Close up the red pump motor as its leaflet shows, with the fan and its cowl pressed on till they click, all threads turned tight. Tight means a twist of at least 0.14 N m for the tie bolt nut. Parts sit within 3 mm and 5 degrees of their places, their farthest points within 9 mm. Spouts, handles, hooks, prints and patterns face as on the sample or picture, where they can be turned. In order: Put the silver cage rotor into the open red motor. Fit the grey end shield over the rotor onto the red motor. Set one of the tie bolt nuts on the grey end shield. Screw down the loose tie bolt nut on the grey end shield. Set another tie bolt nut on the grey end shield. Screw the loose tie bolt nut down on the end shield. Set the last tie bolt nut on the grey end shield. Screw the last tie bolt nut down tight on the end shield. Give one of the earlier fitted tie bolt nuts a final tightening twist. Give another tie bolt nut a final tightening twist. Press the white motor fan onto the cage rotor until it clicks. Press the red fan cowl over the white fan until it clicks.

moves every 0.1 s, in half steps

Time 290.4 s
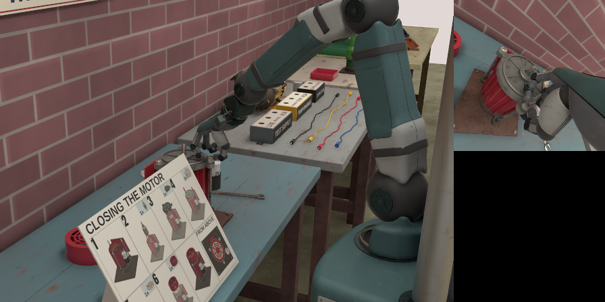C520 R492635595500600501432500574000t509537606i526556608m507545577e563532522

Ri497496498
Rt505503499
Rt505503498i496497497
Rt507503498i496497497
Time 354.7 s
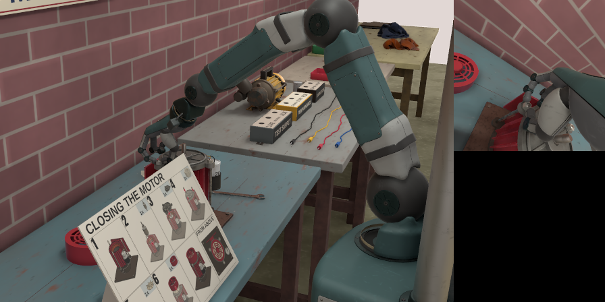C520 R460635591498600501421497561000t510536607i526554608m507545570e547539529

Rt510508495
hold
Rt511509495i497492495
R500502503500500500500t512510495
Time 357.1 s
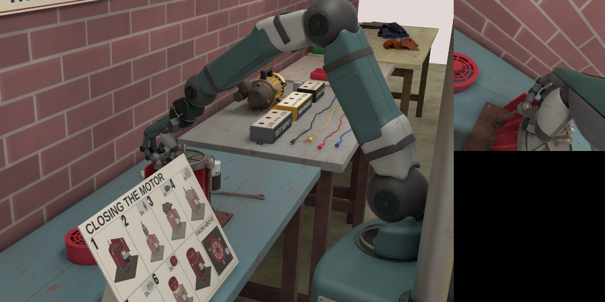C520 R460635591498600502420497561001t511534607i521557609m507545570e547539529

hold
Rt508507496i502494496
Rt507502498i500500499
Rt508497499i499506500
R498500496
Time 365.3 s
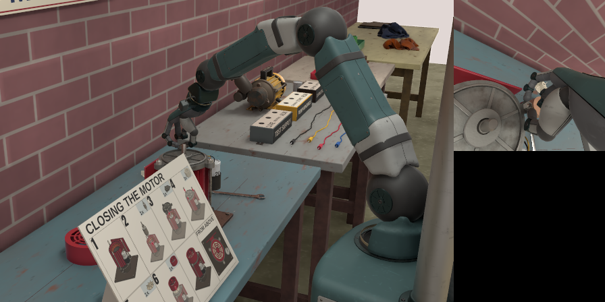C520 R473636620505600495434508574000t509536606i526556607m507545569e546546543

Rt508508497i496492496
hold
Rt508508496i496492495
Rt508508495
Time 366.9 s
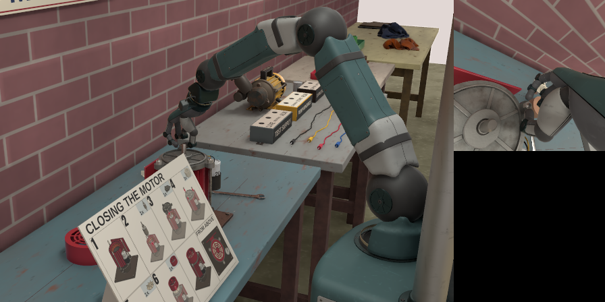C520 R473636620505600494434507575006t511532606i526562608m507545569e546546543

Rt498505500i501494499
Rt505509498i496491497
Rt508511497i494489496
Rt508508497
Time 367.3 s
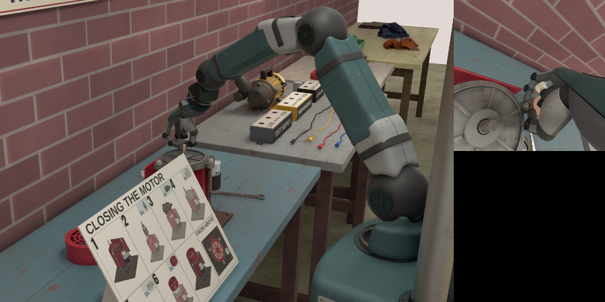C520 R473635620505600494434507575000t509537606i526555607m507545569e546546543

hold
Rt509507495
Ri495493495
Rt510508495
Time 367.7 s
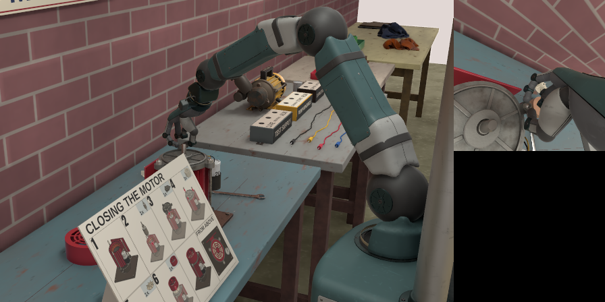C520 R472635620505600495434507575000t508536606i525555608m507545569e546546543

R502502501t511509495i495493495
Rt512509494i497493495
hold
Ri500491495
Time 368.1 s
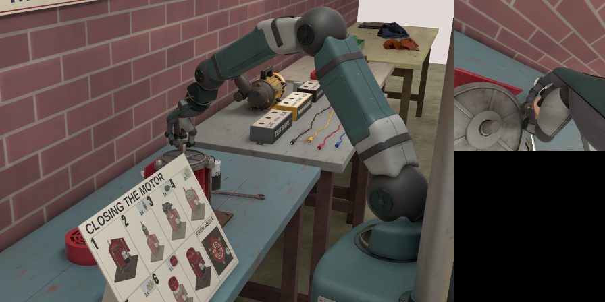C520 R472635619505600495434507574002t511535607i520558609m507545569e546546543

Rt505499499i498501499
Rt503498499i498504499
Rt501497500i498505500
Rt497498500i502504500
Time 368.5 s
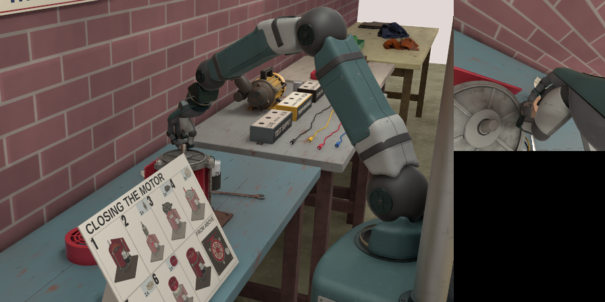C520 R473636620505600494434508575006t519532606i518562608m507545569e546546543

Rt493499500i507501500
Rt490501500i510497500
Rt490502500i508496500
Rt495504500i503494499
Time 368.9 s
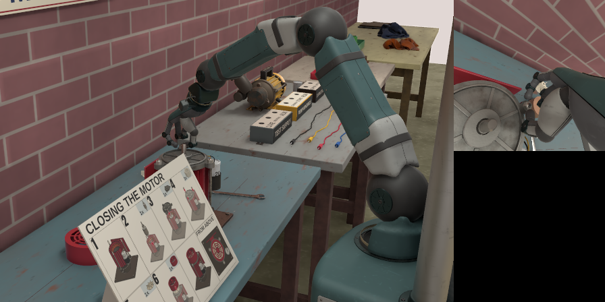C520 R473636620505600494434508575005t509532606i527561608m507545569e546546543

Rt502508499i497492498
Rt507511497i494489496
Rt508508497
Rt508507497
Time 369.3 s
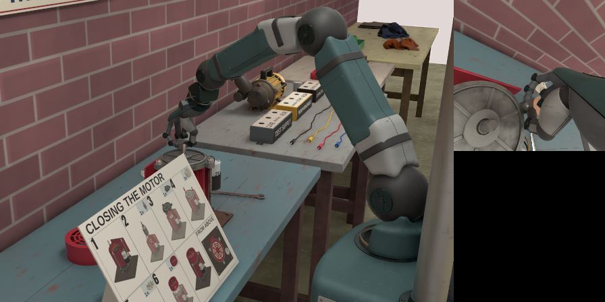C520 R473635620505600494434507575000t509537606i526555608m507545569e546546543

hold
Rt509507496i496493495
hold
Rt510508495i496493495
Ri496493495
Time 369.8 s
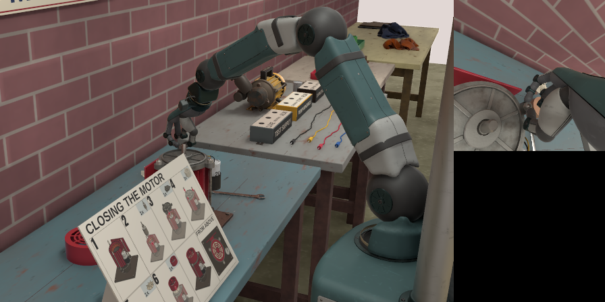C520 R472635620505600495434507575000t510536607i523556608m507545569e546546543

Rt511509494
hold
Rt506510495
Rt502505497i500495497
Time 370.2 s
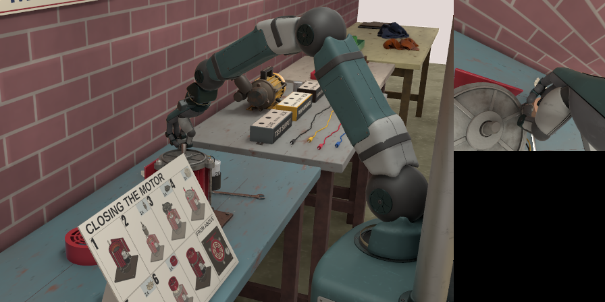C520 R472636619505600495434508574002t519534606i519558608m507545569e545546543

R507500505t500499499i499502499
Rt501497500i499505500
Rt500497500
hold
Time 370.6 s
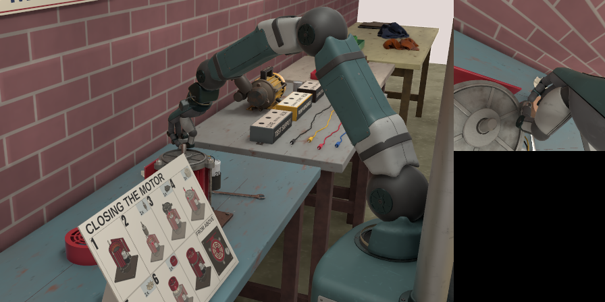C520 R473636620505600494434508575005t519533606i518561608m507545569e546546543

R498500499t499499500
hold
hold
Rt499498501i500501500m500499504
Rm499499505
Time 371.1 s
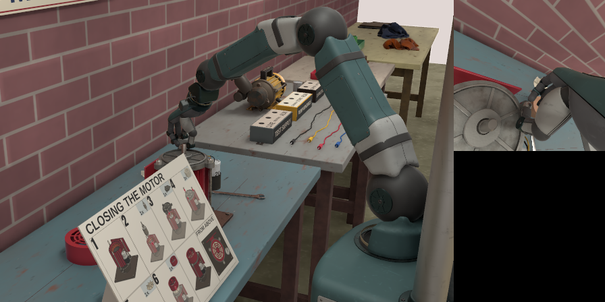C520 R473636620505600494434508575007t518531606i518563608m507545569e546546543

Rt499500500i500500499
R500480500m500500502
R500454500i500499500
R500434500
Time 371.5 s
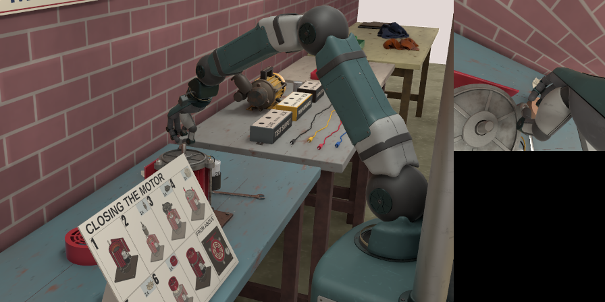C520 R473631620505600494434508575007t517531606i518564608m506544574e547545542

R500428500
R500450500
R500478500
hold
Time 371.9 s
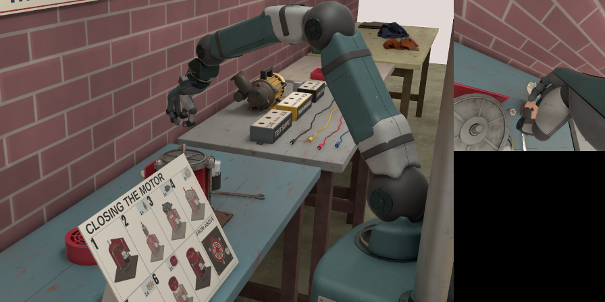C520 R473621620505600495434507575007t517531606i518563608m506544574e548543540

hold
hold
Rt500499502i499502503
Rt501490512i498512513
Rt501476518i497528517
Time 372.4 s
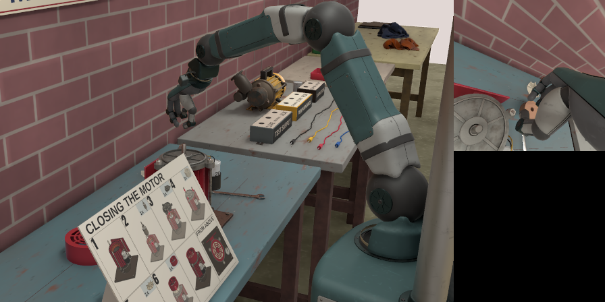C520 R473621620505600494434507575012t518528610i517567614m506544574e548543540

Rt501464514i499536510
Rt499469506i500525503
Rt497481500i500514499
Rt497492498i500505499
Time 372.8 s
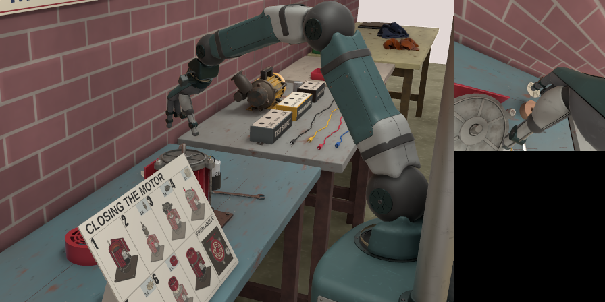C520 R473621620505600494434507575069t516490624i515604624m506544574e548543540

Rt498497499
hold
B506500500
B519500500
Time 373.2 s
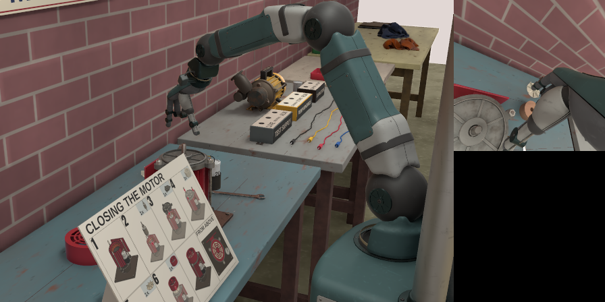C520 R472620621505600495434507575072t515488623i515605624m506544574e548543540

B535500500
B547500500
B552500500
B550500500
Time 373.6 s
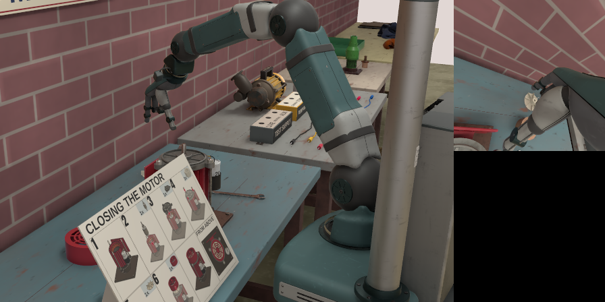C520 R455621632505600494434507575072t515488623i515605624m506544574e533543550

B542500500
B528500500
hold
hold
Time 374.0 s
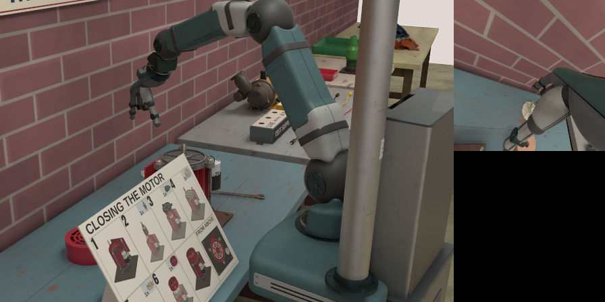C520 R446621638505600494434508575071t515488623i515605624m506544574e522543558

R504494498t500501500i500499500 B500500500
R500490510503500502500t500511501i500489501
R499490526508500506500t500511501i500488501
R507514546516502512500t500514501i500485501
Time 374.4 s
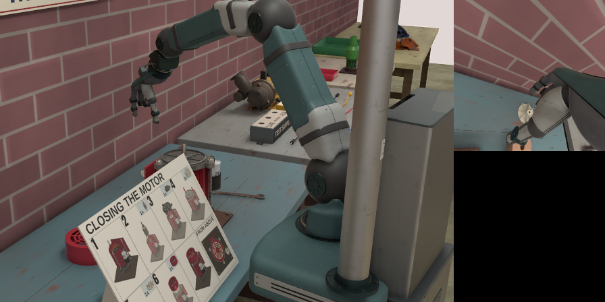C520 R446619640503600497434504575058t515497624i515596625m506544574e523543558

R508548565526502516500t500513500i500486500
R505572577532500517500t500513500i500487500
R505574577533500516500t500512500i500488500
R508574576528500510500t500512500i500490500
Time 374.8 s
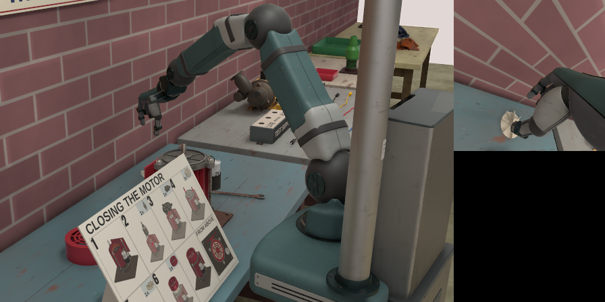C520 R447632656492598518435482574035t515512624i515579625m506544574e521548564

R506576578519498501500t500510500i500495500
R505578579507498490500t500498500i500499500
R502578580494498484500t500507498i501489498m500500499
R502578580488498479500t500502500i500498500m499500500
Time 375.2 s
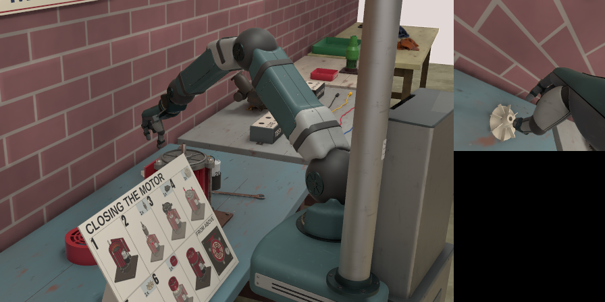C520 R448650675499598521433484572021t515520624i516569624m506544574e516562577

R500576576483498479500t500513498i501489498m500500499
R502564560484500484500t500499501i500503501m500500501
R502552543488500489500t500498501i500504501
R501528523495500494500i499506501
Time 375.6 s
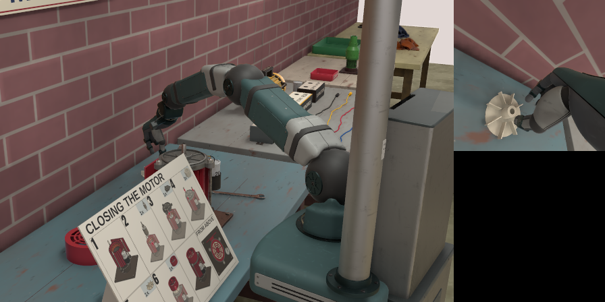C520 R449663686510599510431500573020t515522625i516571625m506544575e511584589

Rt500498500
hold
R500498500500500500500
R500500500
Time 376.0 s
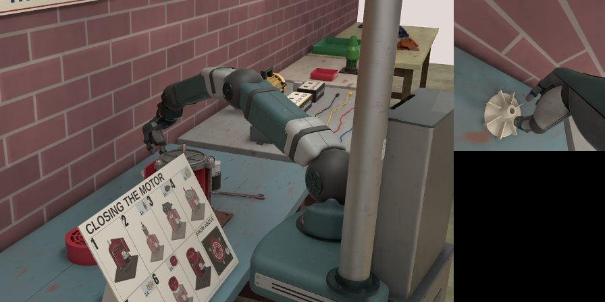C520 R449663686511599510431500573021t515521624i515572625m506544575e511587590

hold
R500504500t500502500i500499500
R497524500t500501500
R497546500
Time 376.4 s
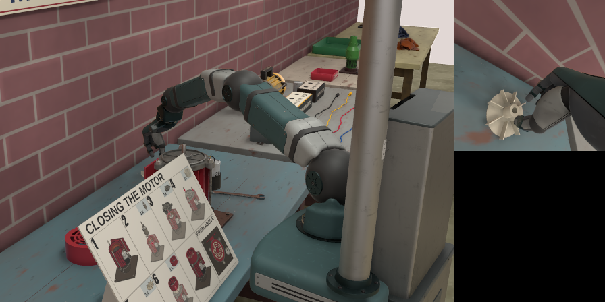C520 R448667686511599510431500573020t515522624i515571625m506544575e511588590

R497550500
R499540502
R500522500
hold
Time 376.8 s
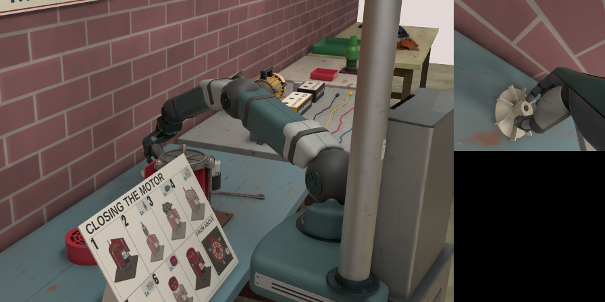C520 R448674686511599510431500573020t515522624i515571625m506544575e510593592

R500500500
Rt500505500i500495500
hold
Ri500495500
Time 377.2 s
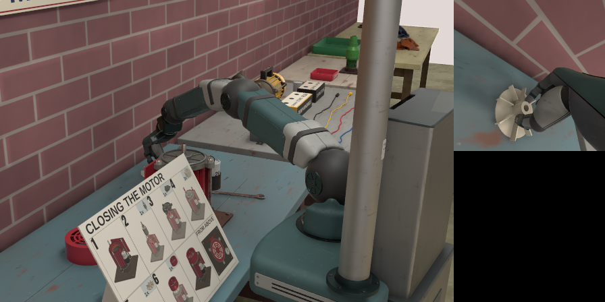C520 R448674686511599510431500573014t515526624i515567625m506544575e510593592

Rt500504500i500495500
Rt500504500i500495500
Rt500504500i500495500
Rt500502499i500498499m500500499
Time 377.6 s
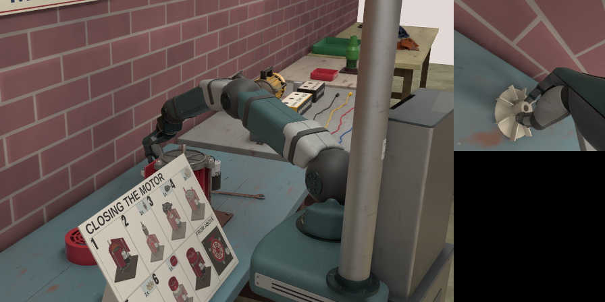C520 R448674686511599510431500573010t515528625i515564626m506544575e510593592

Rt500506498i501494498m500500498
Rt501510497i502491497m500500497
Ri501490497m500500497
Ri501490497m500500497
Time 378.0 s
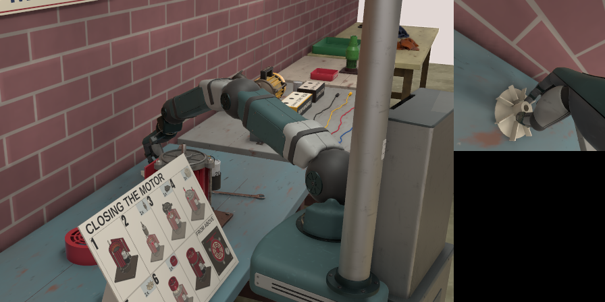C520 R448674686511599510431500573009t516529624i515563625m506544571e510593592

Rt500510498m500500497
Rm500500497
Rm500500497
hold
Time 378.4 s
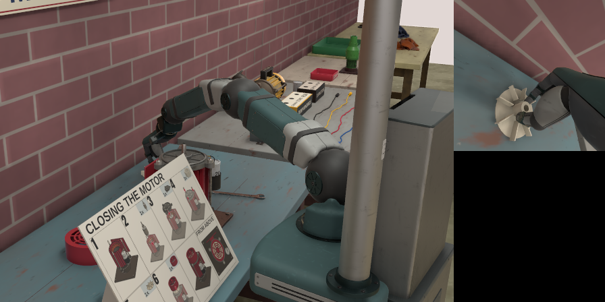C520 R448674686511599510431500573009t515529624i515563625m507544568e510593592

R500496500m500500497
R500480500
R500458497m500500497
R504432488500498500500
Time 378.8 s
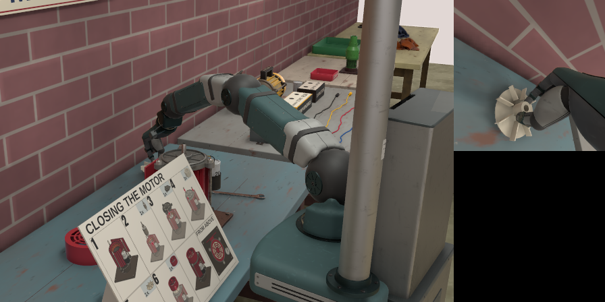C520 R448668686511599510431500573009t515529624i515563625m507544565e510591591

R508414479
R512410462500498500500m500501498
R517414448500498500500
R519420438
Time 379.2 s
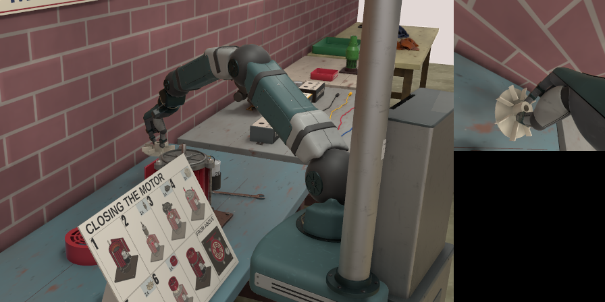C520 R451652679510599511430499572009t515529624i515563625m507545563e514572584

R521426432498496499500
R525432427
R525436422498496499500
R525440420498496499500
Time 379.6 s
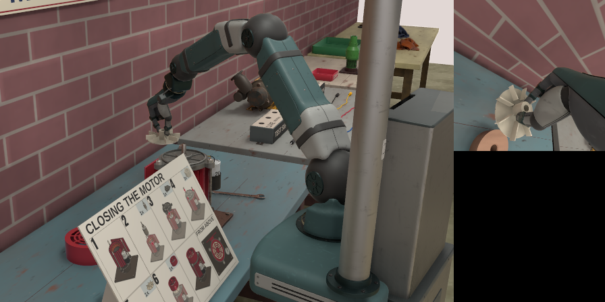C520 R456635661510599512428499570009t515529624i515563625m507545562e520553571

R524442417498496499500
R525446415498496499500
R528448415498494499500
R527450414498494499500
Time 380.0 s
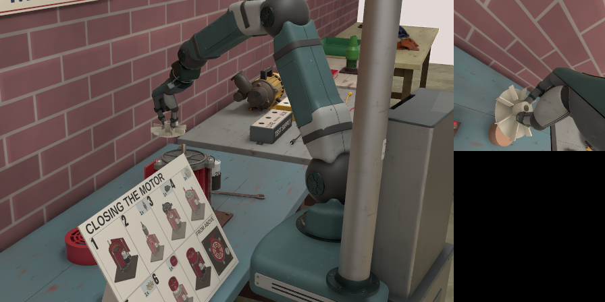C520 R462624643510599512426499567009t515529624i515563625m507545562e529540556

R525454412498494499500
R526456411498494499500
R527456409498494499500
R527460409498492499500
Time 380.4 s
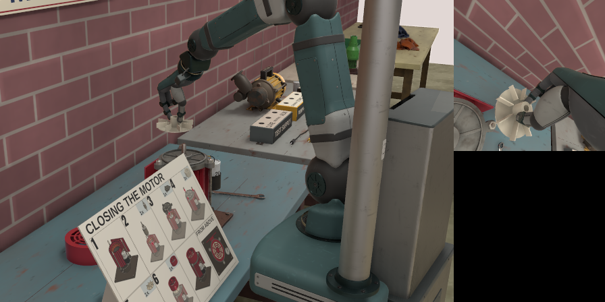C520 R468614624509599512422499563009t515529624i515563625m507545562e539532540

R528466407498492499500
R527478406498492499500
R527492409500492500500
R518516432498492499500
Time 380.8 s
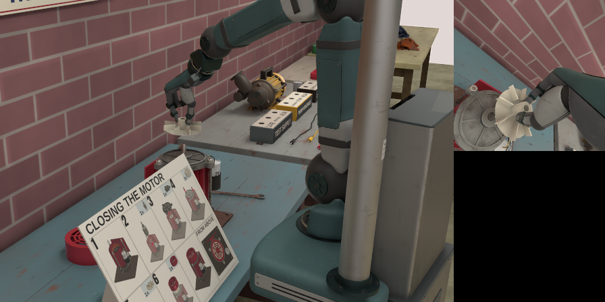C520 R474611605508599514419499558009t515529624i515563625m507545562e551529525

R510534458
R501528481498498499500
hold
R500500497
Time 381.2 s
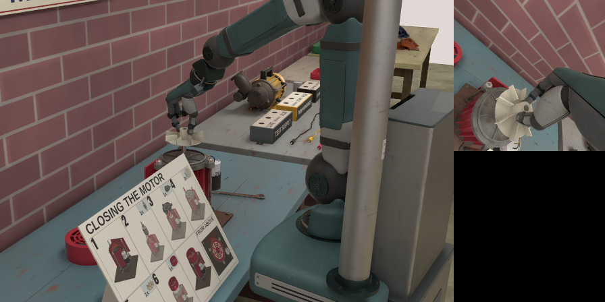C520 R475615601509599513418500557009t515529624i515563625m507545562e553528523

hold
R499504502
R497514500
R497526500
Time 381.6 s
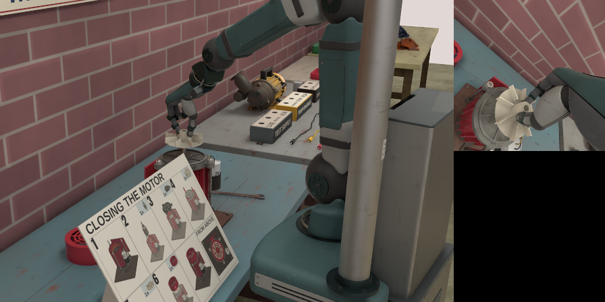C520 R475617601509599513418500557009t515529624i515563625m507545562e552528523

R497530500499502502500
R499528502
R502524501496506502500
R502520501495508504500
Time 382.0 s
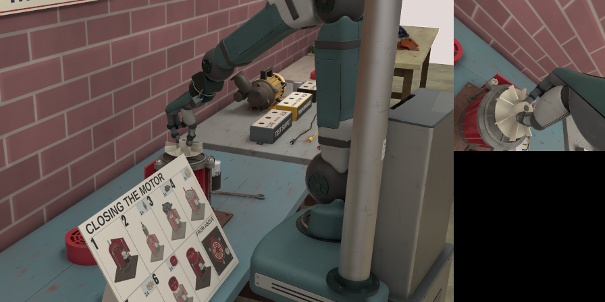C520 R475623601508599511419500559009t515529624i515563625m507545562e550529526

R500512500496506502500
hold
hold
R499502502t502512497i502489497
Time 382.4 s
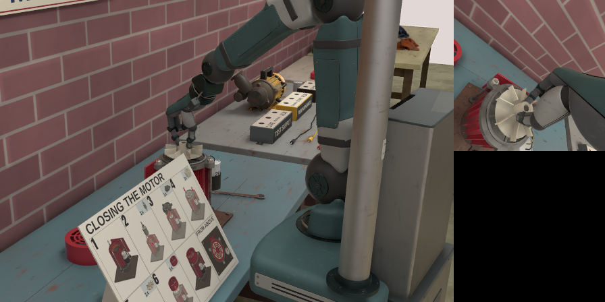C520 R475624601507599509420500561009t515529624i515563625m507545562e549529526

R499506502t502515496i502486496
R500510500t502515495
R500512500
R500514500
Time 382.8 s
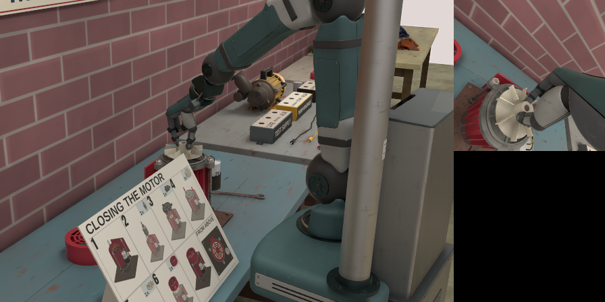C520 R474625601507599510420500561009t515530624i515563625m507545562e549529527

R500518500
hold
hold
hold
R500510500
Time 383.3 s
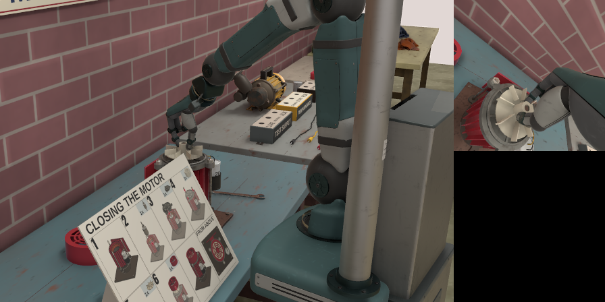C520 R475625601507599510420499561009t515530624i515563625m507545562e549529527

R500504500
R500498500
R500494500
hold
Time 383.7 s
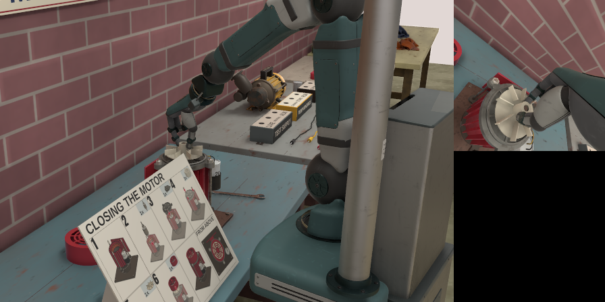C520 R475625601507599509420500561009t515529624i515563625m507545562e549529526

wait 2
Rt501508498i501493498
Rt500501500i500500501
Rt500498500i500502500
Rt500496500i500504500
Rt500492500i500509499m500500502
R500500500t500492500m500498507
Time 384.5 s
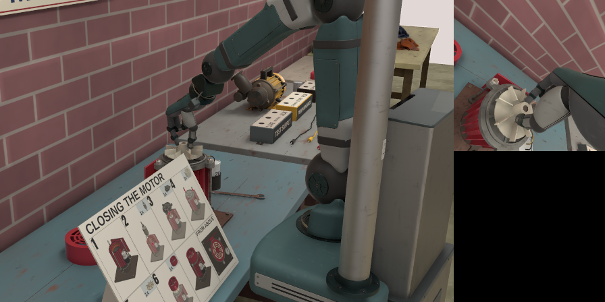C520 R475624601507599509420500561017t515525624i515568625m507545563e549529526

Rt500496500m500499508
Rm500499507
R500486500502500501500t500497500i500503500m500500505
R500460497505498503500
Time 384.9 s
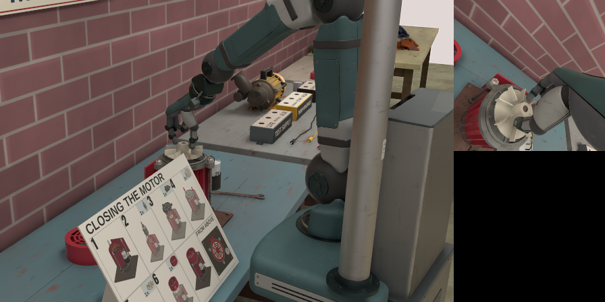C520 R474623601507599510420500561023t515520624i515574625m507543572e550529526

R486448485508492506500m500500502
R463456466513484509500
R440480453516474509500
R427506444512468504500
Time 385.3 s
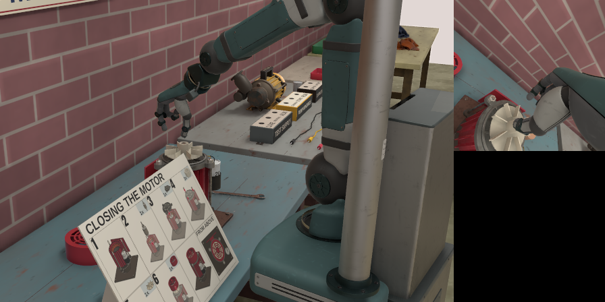C520 R467615596500598519414490551027t515518624i515576625m507543574e554528521

R420528439507468497500
R419542438504466491500
R420548436504466488500
R422550438504466488500
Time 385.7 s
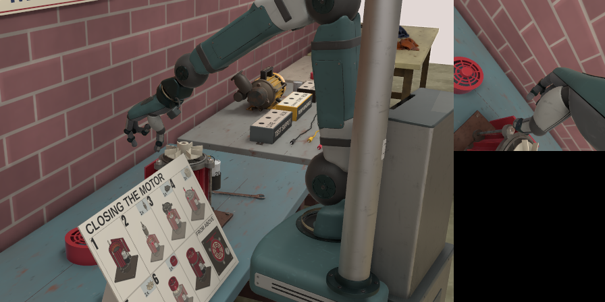C520 R451622584500597523404493528027t515518624i515576625m507543574e545529527

R423554439505468489500
R423558439506468492500
R428564439506470495500
R431568442508472499500
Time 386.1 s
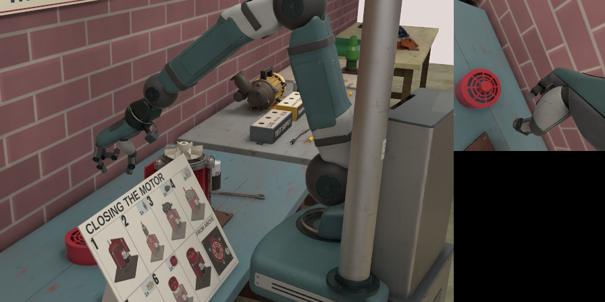C520 R437632574501596528400499507027t515518624i515576625m507543574e531532531

R438574446507476500500
R445580454507478500500
R458580463507482500500
R474570477504488501500
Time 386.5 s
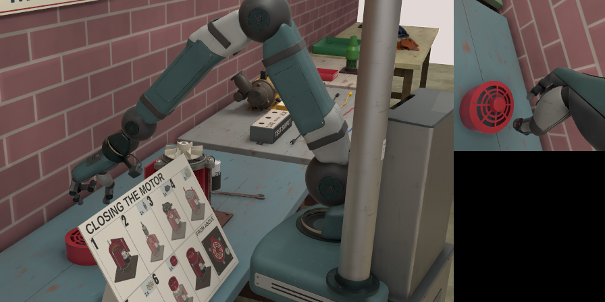C520 R424650564496594533401500489027t515518624i515576625m507543574e515539534

R490550486
R497524493
hold
hold
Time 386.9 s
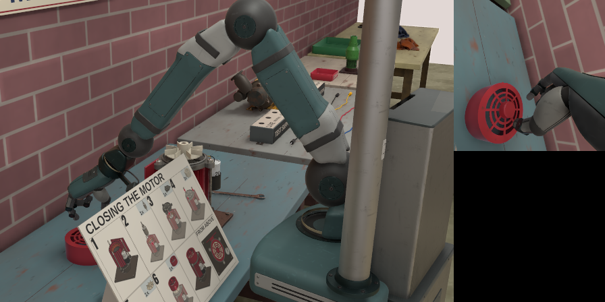C520 R422656562495594534401500486027t515518624i515576625m507543574e511541534

hold
R500522500t500503500i500498500
R500544500t501507500i501494500m500500498
R500550500t500502500i500498500m499500500
